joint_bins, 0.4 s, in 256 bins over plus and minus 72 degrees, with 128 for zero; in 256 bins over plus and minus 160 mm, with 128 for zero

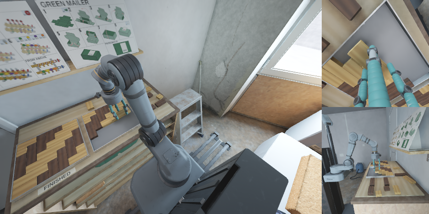R joints 0 -11 12 111 -18 66 83, 524 59 85, 1 0 -100, -100 0 -1, 63. Torso joints 678. Base. Camera 2 121 659, 52 -41 -75, -62 -79 0

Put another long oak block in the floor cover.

112 125 132 125 128 127 148 107 128 128 128 128
